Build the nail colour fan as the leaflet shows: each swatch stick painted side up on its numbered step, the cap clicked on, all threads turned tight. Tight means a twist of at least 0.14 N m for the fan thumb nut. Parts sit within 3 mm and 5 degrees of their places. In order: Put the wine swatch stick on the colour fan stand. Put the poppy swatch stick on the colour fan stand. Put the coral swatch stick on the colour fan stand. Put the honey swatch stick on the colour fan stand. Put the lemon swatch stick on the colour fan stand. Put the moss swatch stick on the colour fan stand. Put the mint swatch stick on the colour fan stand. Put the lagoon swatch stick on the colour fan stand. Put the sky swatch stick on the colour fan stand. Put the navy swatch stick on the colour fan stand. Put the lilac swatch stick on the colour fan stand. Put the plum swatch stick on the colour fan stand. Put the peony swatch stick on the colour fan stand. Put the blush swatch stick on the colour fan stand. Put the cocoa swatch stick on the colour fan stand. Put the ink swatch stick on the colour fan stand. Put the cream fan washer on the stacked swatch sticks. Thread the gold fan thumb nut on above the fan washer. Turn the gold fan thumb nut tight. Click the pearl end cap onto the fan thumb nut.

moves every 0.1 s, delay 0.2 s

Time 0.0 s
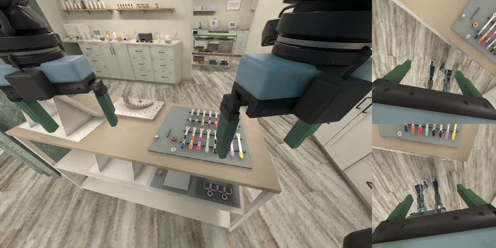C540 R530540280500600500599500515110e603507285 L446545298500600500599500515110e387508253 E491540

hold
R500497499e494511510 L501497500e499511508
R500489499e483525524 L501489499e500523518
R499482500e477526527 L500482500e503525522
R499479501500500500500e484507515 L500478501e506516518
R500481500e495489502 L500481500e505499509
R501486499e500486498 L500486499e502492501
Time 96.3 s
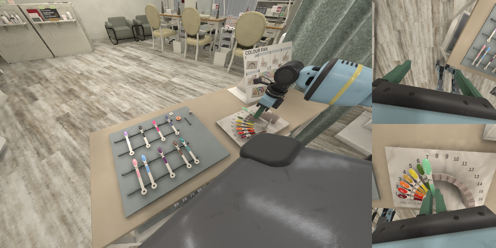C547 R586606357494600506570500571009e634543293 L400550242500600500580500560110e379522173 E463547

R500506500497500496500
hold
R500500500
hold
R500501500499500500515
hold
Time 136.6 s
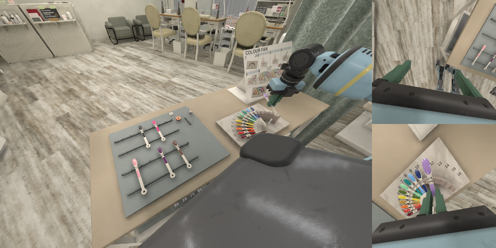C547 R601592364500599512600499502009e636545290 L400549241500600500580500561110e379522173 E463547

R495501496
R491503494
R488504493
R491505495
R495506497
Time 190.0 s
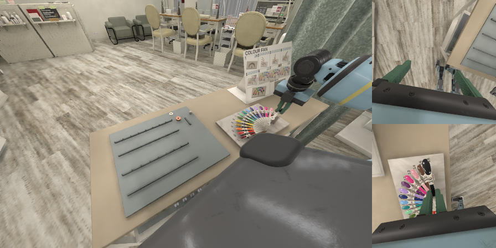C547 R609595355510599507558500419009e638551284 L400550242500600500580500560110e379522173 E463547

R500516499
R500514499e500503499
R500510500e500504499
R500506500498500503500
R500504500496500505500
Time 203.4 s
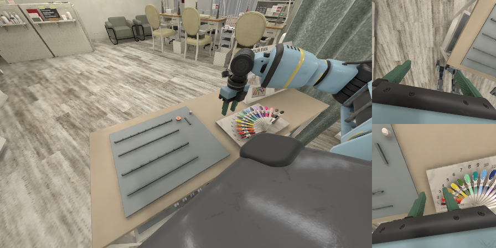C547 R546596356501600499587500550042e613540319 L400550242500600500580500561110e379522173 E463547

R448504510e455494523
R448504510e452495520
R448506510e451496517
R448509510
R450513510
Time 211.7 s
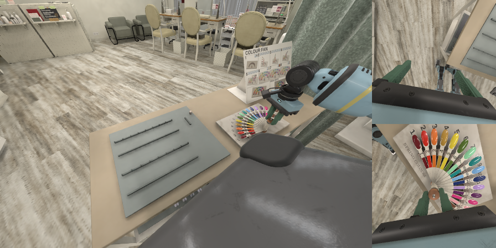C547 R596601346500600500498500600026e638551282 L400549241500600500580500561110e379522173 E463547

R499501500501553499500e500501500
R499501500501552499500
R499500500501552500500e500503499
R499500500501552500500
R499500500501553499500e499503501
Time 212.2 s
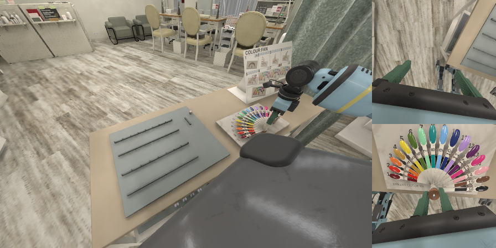C547 R596601346500600500576500565026e638552282 L400549241500600500580500561110e379522173 E463547

R499500500501553499500
R499500500501552499500e499503501
R499500500501552499500
R499500500501553499500e500501500
R499500500501553499500
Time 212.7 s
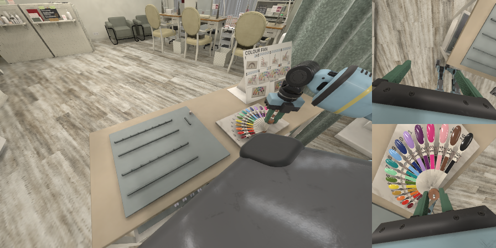C547 R596602346500600500593500463026e638554282 L400550242500600500580500560110e379522173 E463547

R499500500501552499500e499503501
R499500500500552499500
R499500500500552499500e500503500
R499500500501552499500
R499500500501552499500e499503501
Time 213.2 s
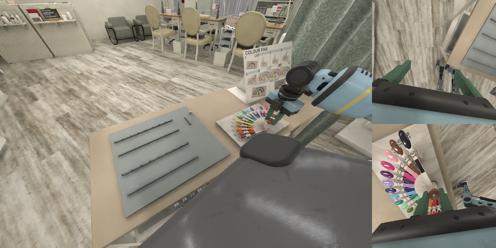C547 R596601346500600500529500404026e638554282 L400549242500600500580500561110e379522173 E463547

R499500500501549499500
R499500500501530500500
R499500500500510500500
hold
hold
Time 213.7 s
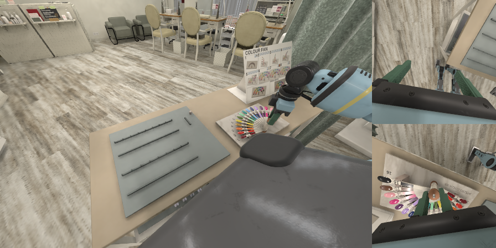C547 R596601346500600500455500411026e638555282 L400550242500600500580500560110e379522173 E463547

R499500500500500500510
hold
hold
hold
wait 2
R501500500500495500500
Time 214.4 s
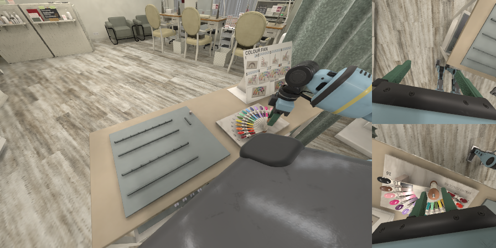C547 R596601346500600500455500411036e638555283 L400550242500600500580500560110e379522173 E463547

R501500500500488500500
R500500500500475501500e500502499
R500500501500459501500
R500500501500450501500e500499500
R500500500499447501500
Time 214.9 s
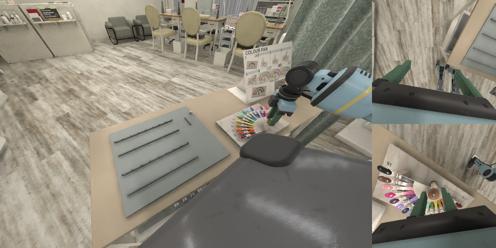C547 R596602346500600500491500400036e638554282 L400550242500600500580500560110e379522173 E463547

R500500499499446500500e500500500
R500501499499446500500
R500501500499446501500e500499500
R500500500499446501500
R500500500499446501500e500500500
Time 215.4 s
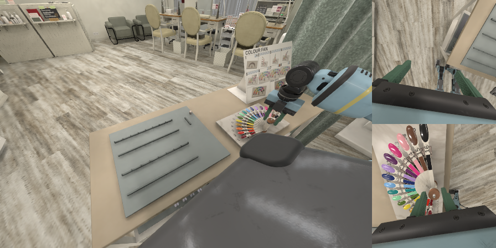C547 R596602346500600500579500439036e638553282 L400549241500600500580500561110e379522173 E463547

R500500500499446500500
R500500500499446500500e501499499
R500500500499446501500
R500500500499446501500e500499500
R500500500499445501500
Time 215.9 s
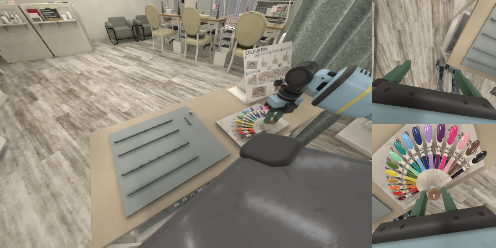C547 R596602346500600500594500535036e638552282 L400550241500600500580500560110e379522173 E463547

R500500500500446501500e499500501
R500500500500446501500
R500500500499446501500e500501500
R500500500499446500500
R500500500500446500500
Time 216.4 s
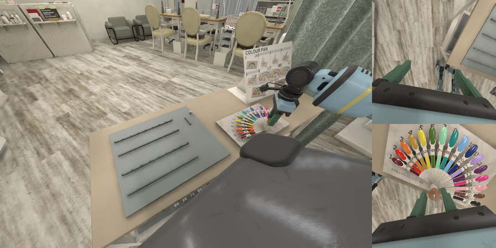C547 R596602346500600500519500598036e638552282 L400550241500600500580500560110e379522173 E463547

R500500500499445501500e500500500
R500500500499445501500
R500500501500446501500
R500500500500446500500e500498500
R500500500499446500500
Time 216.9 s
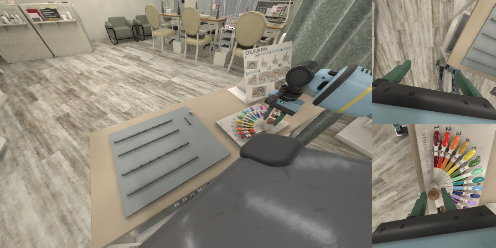C547 R596602346500600500433500575036e638551282 L400549241500600500580500561110e379522173 E463547

R500500500499446501500e500500500
R500500500499446501500
R500500500500458501500e500501499
R500500500500479500500
R500500500500495500500
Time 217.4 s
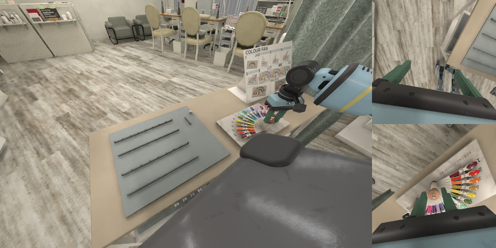C547 R596601346500600500401500484036e638550282 L400549241500600500580500560110e379522173 E463547

hold
R500500500500501500464
hold
hold
hold
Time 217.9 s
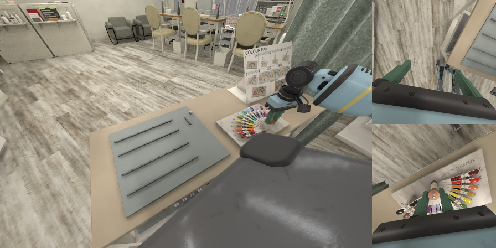C547 R596602346500600500403500475026e638551282 L400549241500600500580500560110e379522173 E463547

R500500500500511500500
R500500500500532500500e500501500
R500500500501547499500
R500500500501552499500e499502501
R500500500501551499500
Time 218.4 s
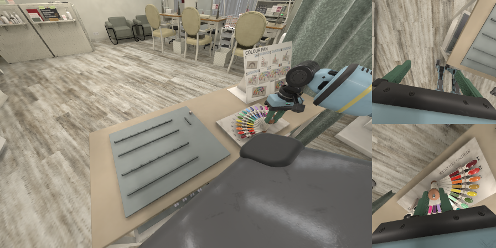C547 R596601346500600500401500516026e638550282 L400549241500600500580500561110e379522173 E463547

R500500500501551499500e499502501
R500500500501552499500
R500500500500551499500e500502500
R499500500500552499500
R499500500500552499500e499502502
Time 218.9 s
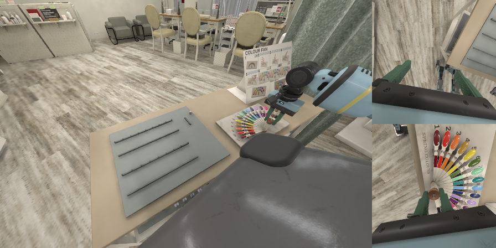C547 R596602346500600500457500590026e638552282 L400550242500600500580500560110e379522173 E463547

R499500500500551499500
R499500500501551499500e500501500
R499500500501551499500
R499500500501552499500e499503501
R499500500501552499500
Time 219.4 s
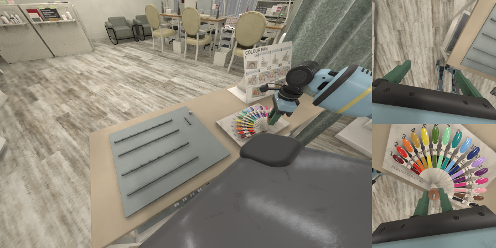C547 R596601346500600500550500586026e638551282 L400549241500600500580500561110e379522173 E463547

R499500500501552500500e500503499
R500500500501552499500
R500500501501551499500e500501500
R500500501501552499500
R500500501501551499500e499503501
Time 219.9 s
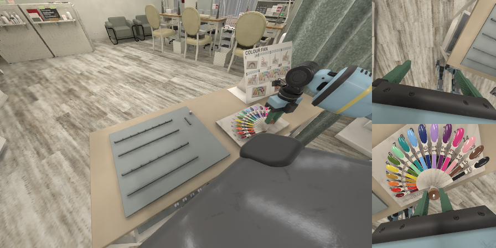C547 R596602346500600499600500507026e638553282 L400550241500600500580500560110e379522173 E463547

R500500500501552498500
R500500500501551498500e499503501
R500500500501552498500
R500500500501552499500e499502501
R500500500501552499500
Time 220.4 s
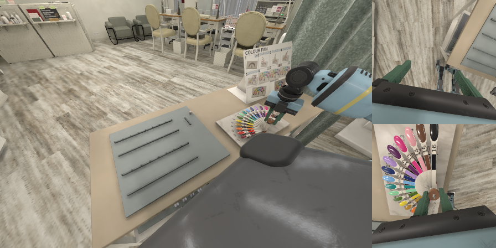C547 R596602346500600500562500422026e638554282 L400550242500600500580500560110e379522173 E463547

R500500500500551499500e500502500
R500500500500552499500
R500500500501551499500e499503501
R500500500501540499500
R500500500500520499500
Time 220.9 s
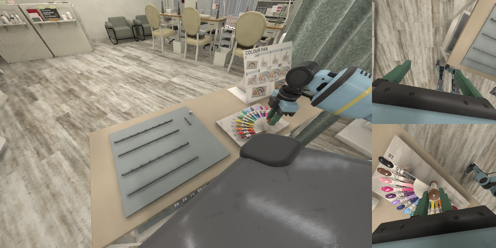C547 R596602346500600500470500405026e638555282 L400549241500600500580500561110e379522173 E463547

hold
hold
R500500500500500500510
hold
hold
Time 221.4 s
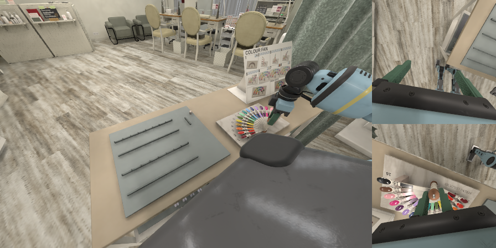C547 R596602346500600500454500411027e638555282 L400549241500600500580500560110e379522173 E463547

hold
R500500500500496500500
R500500500500478500500
R500500500500459501500e500501499
R500500500499451501500
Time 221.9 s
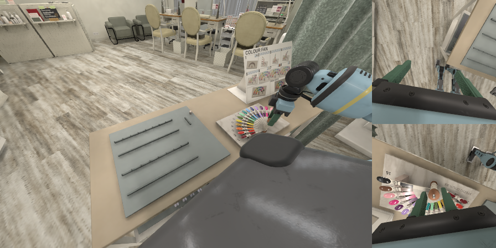C547 R596602346500600500460500408036e638555282 L400549241500600500580500560110e379522173 E463547

R500500500499448501500e500499500
R500500500499448501500
R500500500500448501500e500498500
R500500500500448500500
R500500500499448500500e501500499
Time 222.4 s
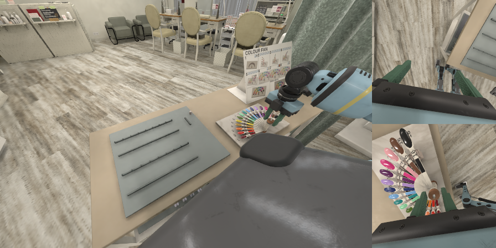C547 R596602346500600500558500418036e638554282 L400550242500600500580500560110e379522173 E463547

R500500500499448501500
R500500500499449501500e500499500
R500500500499449500500
R500500500499449500500e499500502
R500500500499449501500
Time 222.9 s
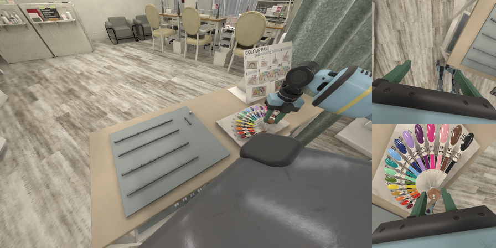C547 R596602346500600500600500502036e638553282 L400549242500600500580500560110e379522173 E463547

R500500500499448501500e500500500
R500500500499448501500
R499500500500448501500e500498500
R500500500500448501500
R500500500499448500500e500501500
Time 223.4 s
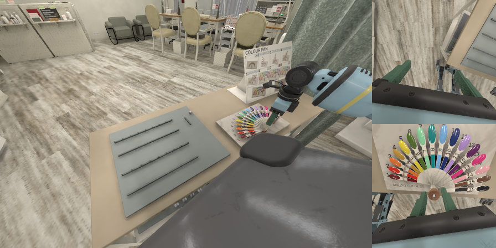C547 R596602346500600500555500583036e638552282 L400549241500600500580500561110e379522173 E463547

R500500500499448500500
R500500500499449501500
R500500500499448501500e500500500
R500500500500448501500
R500500500500449501500e501500498
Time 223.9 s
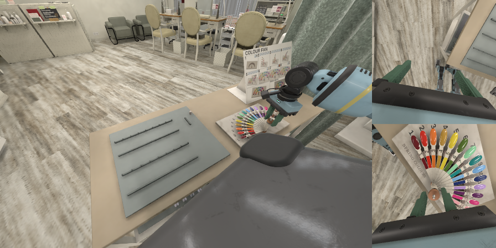C547 R596602346500600500461500592036e638552282 L400550242500600500580500560110e379522173 E463547

R500500500499448500500
R500500500499449500500e500498501
R500500500500449501500
R500500500500449501500e500501499
R500500500499452501500
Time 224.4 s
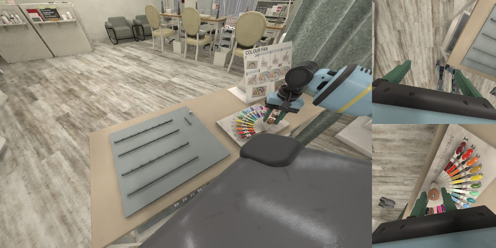C547 R596602346500600500402500520036e639550282 L400549241500600500580500561110e379522173 E463547

R500500500499470500500
R500500500500489500500
hold
R500500500500500500464
hold
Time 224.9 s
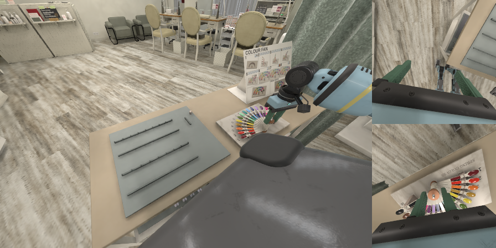C547 R596602346500600500403500474036e638550282 L400549241500600500580500560110e379522173 E463547

hold
hold
R500500500500504500500
R500500500500522500500e500504499
R500500500501541500500
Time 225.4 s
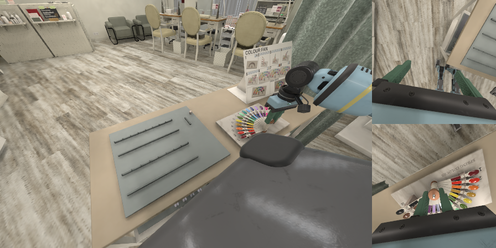C547 R596602346500600500403500476026e638550282 L400549241500600500580500561110e379522173 E463547

R500500500501550499500
R500500500501551499500e500501500
R500500500501552499500
R500500500500552499500e499504501
R500500500500551499500
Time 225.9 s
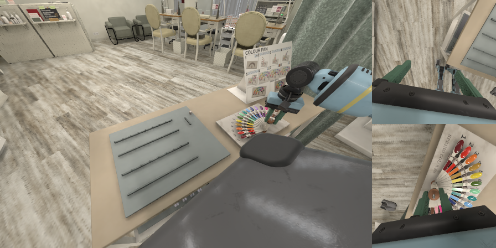C547 R596601346500600500420500560026e639550282 L400549241500600500580500561110e379522173 E463547

R500500500500551499500
R500500500500551498500e500500501
R500500500500552498500
R500500500500552499500e500503500
R499500500501552499500
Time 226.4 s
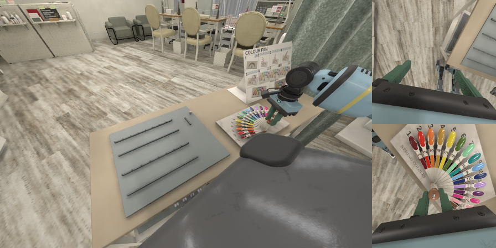C547 R596602346500600500494500600026e638551282 L400550241500600500580500561110e379522173 E463547

R500500500501551499500e500504499
R500500500501551500500
R500500500501552500500
R500500500501552499500e499502501
R500500500501552499500
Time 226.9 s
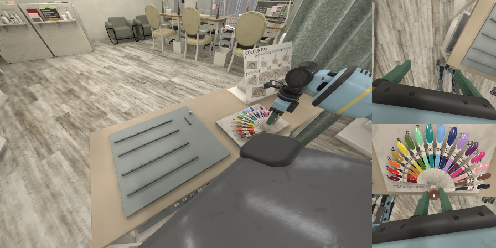C547 R596602346500600500585500553025e638552282 L400550242500600500580500560110e379522173 E463547

R500500500501552499500e499503501
R500501500501551499500
R500501500501551499500e499502501
R500501500501551499500
R500500500501551499500e499502501
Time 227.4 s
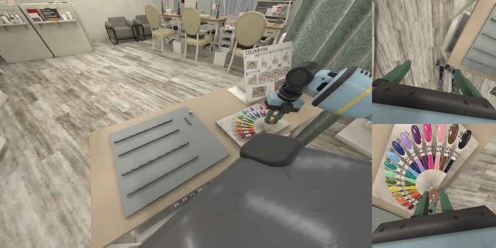C547 R596602346500600500595500468025e638553282 L400550241500600500580500561110e379522173 E463547

R500501500500552499500
R500501500500552499500e499501502
R500501500500552499500
R500501500500551499500e499504501
R500501500501551499500
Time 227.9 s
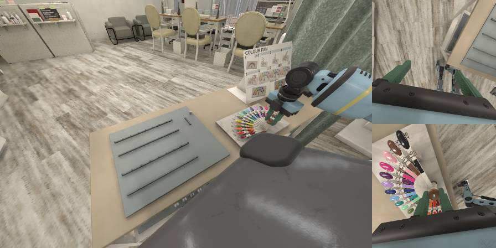C547 R596602346500600500527500404025e638554282 L400550241500600500580500561110e379522173 E463547

R500501500501548499500
R500500500500530499500e499501502
R500500500500511500500
hold
hold
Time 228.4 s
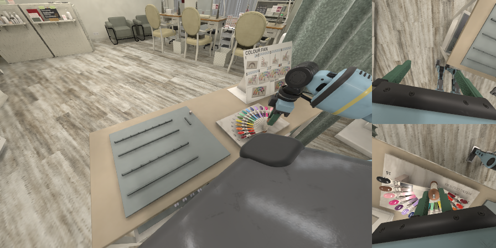C547 R596602346500600500454500411025e638555282 L400550241500600500580500560110e379522173 E463547

R500500500500500500511
hold
hold
hold
R500500500500496500500
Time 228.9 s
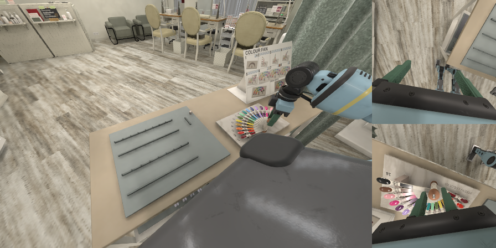C547 R596602346500600500454500411036e638555282 L400549241500600500580500560110e379522173 E463547

R500500500499478500500
R500500500499459500500e500498501
R500500500500451501500
R500500500500449501500e500500499
R500500500499448500500
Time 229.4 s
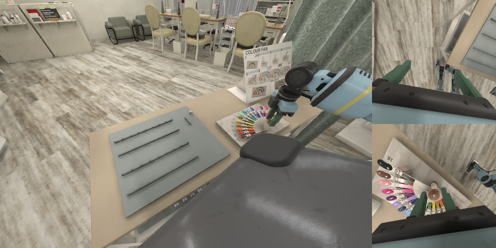C547 R596602346500600500503500400036e638554282 L400549241500600500580500561110e379522173 E463547

R500500500499448500500e499499502
R500500500499449501500
R500500500499449501500e500500500
R500500500499448501500
R500500500499449501500e500500500
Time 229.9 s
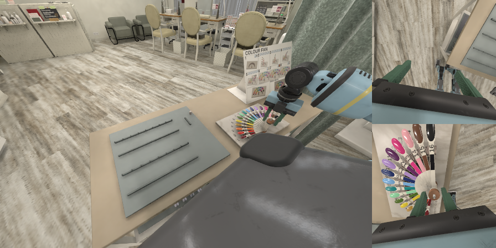C547 R596602346500600500585500447036e638554282 L400550242500600500580500560110e379522173 E463547

R500500500499449500500
R500500500500449500500
R500500500499448501500e500500500
R500500500499448501500
R500500501499448501500
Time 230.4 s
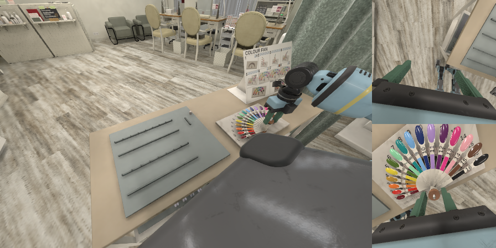C547 R596602346500600500595500530036e638553282 L400550242500600500580500560110e379522173 E463547

R500501500499449500500e501499499
R500500500500449501500
R500500500499448501500e500501500
R500500500499448500500
R500500500500449500500
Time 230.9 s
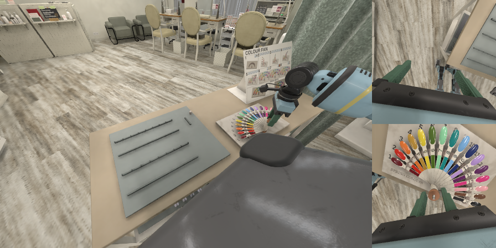C547 R596602346500600500519500598036e638552282 L400550241500600500580500561110e379522173 E463547

R500500500500449501500e500500499
R500500500499449501500
R500500500499449501500e500501500
R500500500499449500500
R500500500500449501500
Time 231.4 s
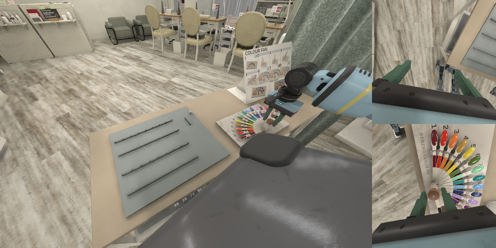C547 R596602346500600500430500571036e638551282 L400550242500600500580500560110e379522173 E463547

R500500500500449501500e499499501
R500500500499448501500
R500500500499452500500e500501500
R500500500500470500500
hold
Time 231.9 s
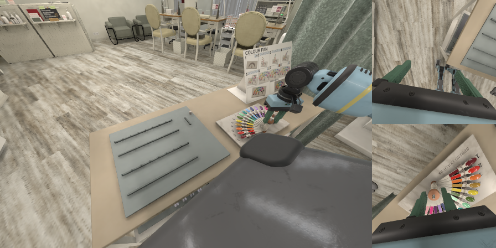C547 R596602346500600500401500484036e638551282 L400550242500600500580500560110e379522173 E463547

R500500500500498500500
R500500500500500500464
hold
hold
hold
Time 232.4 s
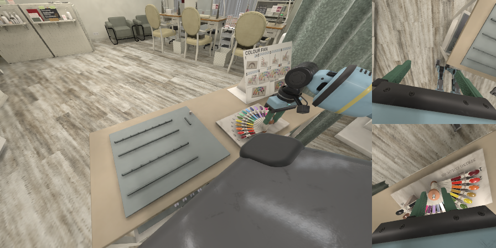C547 R596602346500600500403500475029e638551282 L400550242500600500580500560110e379522173 E463547

R500500500500504500500
R500500500500522500500
R500500500500541500500e500501500
R500500500501549499500
R500500500501551499500e499502501
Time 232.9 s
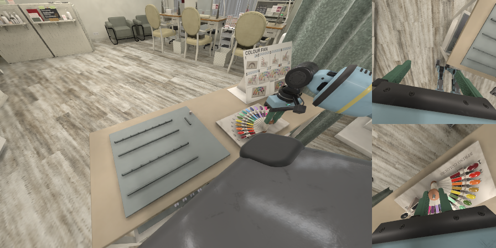C547 R596602346500600500400500506024e638551282 L400550241500600500580500561110e379522173 E463547

R500500500501551499500
R500500500501552499500e499502501
R500500500501551498500
R500500500501552499500e499503501
R499500500500552499500
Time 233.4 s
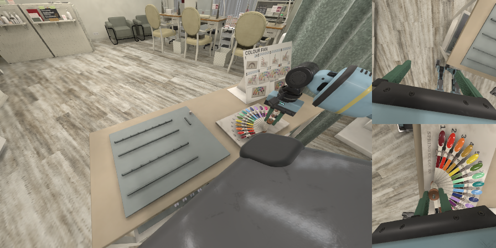C547 R596602346500600500449500586024e638551282 L400550242500600500580500560110e379522173 E463547

R499500500500552499500
R499500500501551499500e499502501
R499500500501551499500
R499500500501552499500e500501500
R499500500501551499500
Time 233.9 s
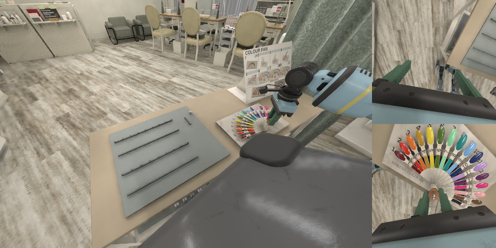C547 R596603346500600500542500591024e638552282 L400550242500600500580500560110e379522173 E463547

R499500500501551499500e499503501
R500500500501552499500
R500500501501552499500e499503501
R500500501501552499500
R500500501501551498500e500502500
